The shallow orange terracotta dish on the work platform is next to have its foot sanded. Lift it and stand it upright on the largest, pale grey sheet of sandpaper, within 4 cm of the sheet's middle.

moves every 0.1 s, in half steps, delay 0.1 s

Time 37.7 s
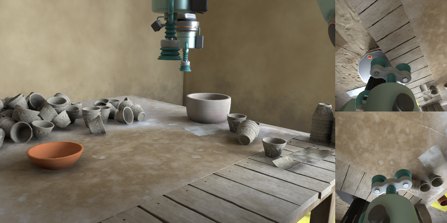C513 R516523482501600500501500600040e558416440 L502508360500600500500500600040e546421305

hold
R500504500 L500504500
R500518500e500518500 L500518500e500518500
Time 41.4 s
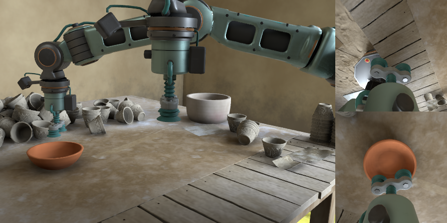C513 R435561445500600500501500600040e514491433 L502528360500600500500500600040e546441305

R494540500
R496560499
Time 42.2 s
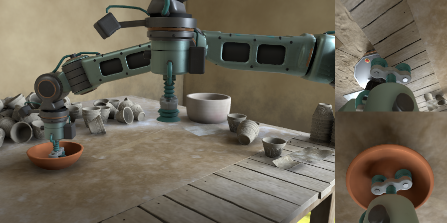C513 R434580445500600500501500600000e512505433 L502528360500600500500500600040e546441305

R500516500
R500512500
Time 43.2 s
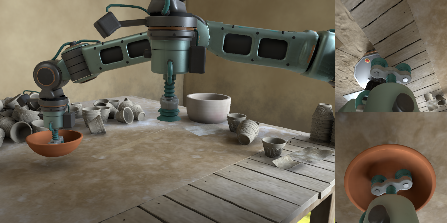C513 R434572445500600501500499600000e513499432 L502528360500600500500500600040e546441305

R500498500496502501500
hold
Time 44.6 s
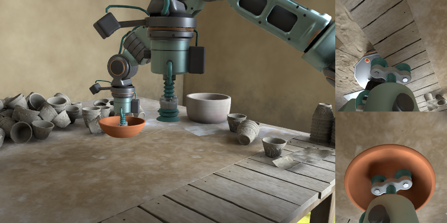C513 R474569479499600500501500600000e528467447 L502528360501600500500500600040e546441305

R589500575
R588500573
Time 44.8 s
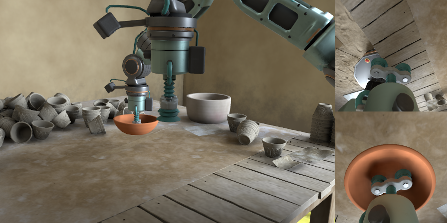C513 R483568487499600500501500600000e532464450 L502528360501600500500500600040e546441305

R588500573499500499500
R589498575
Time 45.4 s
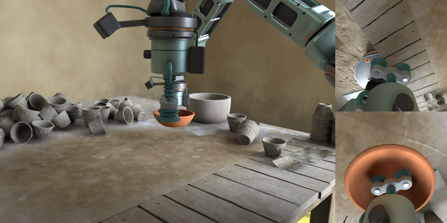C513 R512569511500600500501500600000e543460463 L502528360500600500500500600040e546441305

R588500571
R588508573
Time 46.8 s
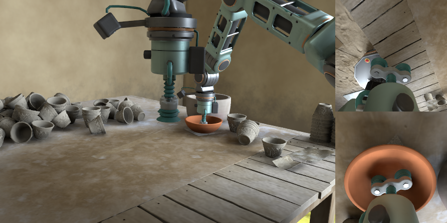C513 R537579532501600500500500600040e552469480 L502528360500600500500500600040e546441305

R500456497
R500434497
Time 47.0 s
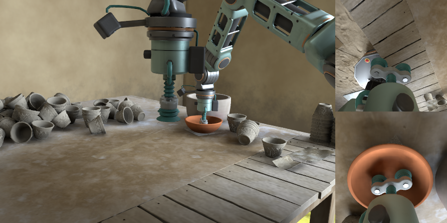C513 R537577531500600500501500600040e552467479 L502528360500600500500500600040e546441305

R501414496
R506400492
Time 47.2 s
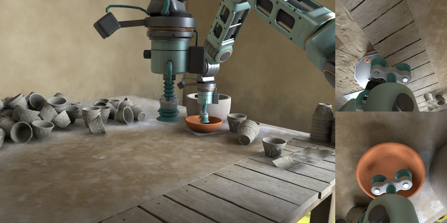C513 R537569531500600500500500600040e554463477 L502528360500600500500500600040e546441305

R510396482
R515400475
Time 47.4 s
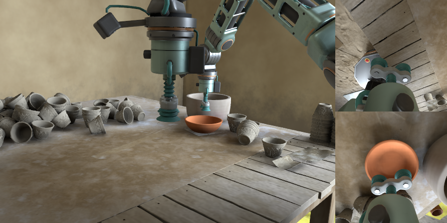C513 R537558530500600500501500600040e556456473 L502528360501600500500500600040e546441305

R516418473
R513436476
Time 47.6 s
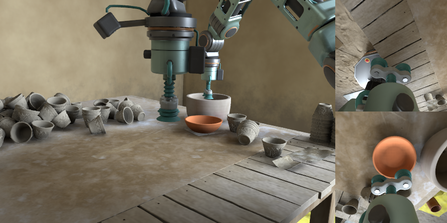C513 R539548527500600500501500600040e559449467 L502528360500600500500500600040e546441305

R507464487
R501488496
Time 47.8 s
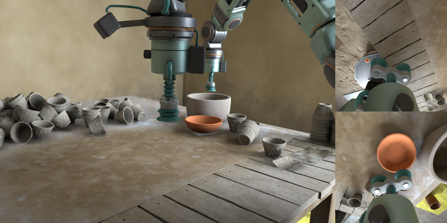C513 R540542525500600500501500600040e561445463 L502528360500600500500500600040e546441305

hold
hold
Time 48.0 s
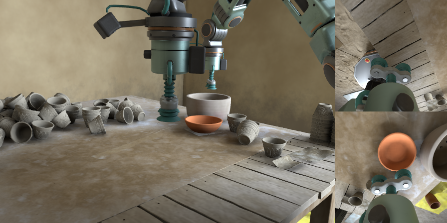C513 R540541525500600500501500600040e562444462 L502528360500600500500500600040e546441305

hold
hold
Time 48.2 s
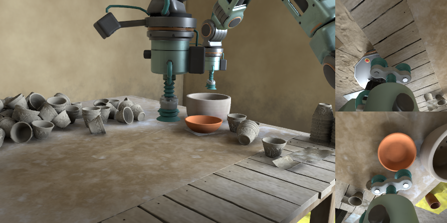C513 R540541525500600500501500600040e561444462 L502528360500600500500500600040e546441305

hold
hold
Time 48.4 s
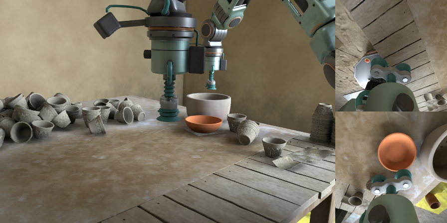C513 R540541525500600500501500600040e561444462 L502528360500600500500500600040e546441305

hold
hold
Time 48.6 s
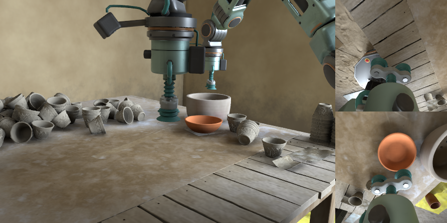C513 R540541525500600500501500600040e561444462 L502528360500600500500500600040e546441305

hold
hold
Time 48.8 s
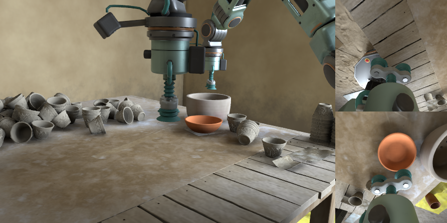C513 R540541525500600500501500600040e561444462 L502528360500600500500500600040e546441305

done
